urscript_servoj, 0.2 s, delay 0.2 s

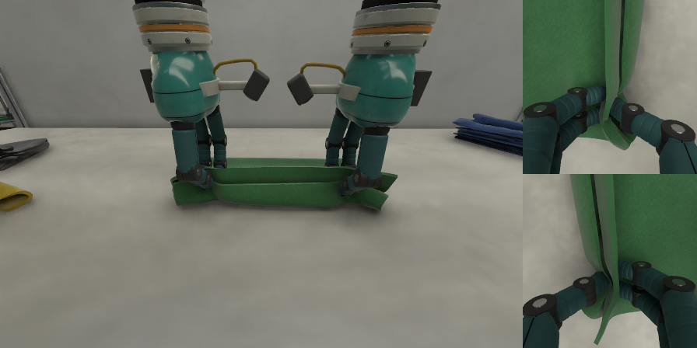R joints 97 58 -68 130 76 -92 96, 410 -111 830, 15 -1 -99, 99 -5 16, 1, tips 0 -9 142, 12 9 144, -12 9 144. L joints 110 55 -82 125 -100 81 -87, 417 73 833, 15 -2 -99, -99 6 -15, 0, tips 0 6 141, 12 -10 144, -12 -10 145. Torso joints 389. Base. Head 0 25. Camera 189 0 947, 91 0 -42, 0 -100 0
servoj([1.6931, 1.0176, -1.1927, 2.2650, 1.3289, -1.5975, 1.6722]) # right
rq_move(254) # right
set_thumb([0.000, -0.009, 0.142]) # right
set_index([0.012, 0.009, 0.144]) # right
set_middle([-0.012, 0.009, 0.144]) # right
servoj([1.9247, 0.9619, -1.4281, 2.1891, -1.7368, 1.4080, -1.5253]) # left
rq_move(255) # left
set_thumb([0.000, 0.006, 0.141]) # left
set_index([0.012, -0.010, 0.144]) # left
set_middle([-0.012, -0.010, 0.145]) # left
set_torso([0.389])
set_base([0.000, 0.000, 0.0000])
set_head([0.0013, 0.4354])

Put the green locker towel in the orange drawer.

servoj([1.7345, 1.0303, -1.1537, 2.2602, 1.3972, -1.6269, 1.6617]) # right
rq_move(255) # right
set_thumb([0.000, 0.015, 0.128]) # right
set_index([0.012, -0.009, 0.135]) # right
set_middle([-0.012, -0.010, 0.135]) # right
servoj([1.9621, 0.9807, -1.3911, 2.1850, -1.6731, 1.4362, -1.5471]) # left
set_thumb([0.000, -0.015, 0.129]) # left
set_index([0.012, 0.009, 0.135]) # left
set_middle([-0.012, 0.009, 0.136]) # left
set_base([0.000, 0.000, 0.0001])
set_head([0.0013, 0.4340])
